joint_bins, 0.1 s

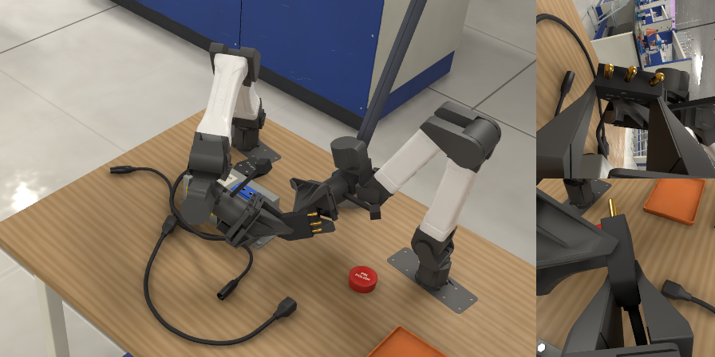R joints 38 33 86 46 29 94, 305 105 150, -44 77 -46, 80 57 20, 18. L joints 77 -7 161 -45 164 -98, 282 118 156, 100 -4 -8, 6 -43 90, 53. Camera 1180 922 1234, -55 -55 -63, -74 67 6

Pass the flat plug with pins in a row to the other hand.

128 128 128 128 128 128 28 128 128 128 128 128 128 235
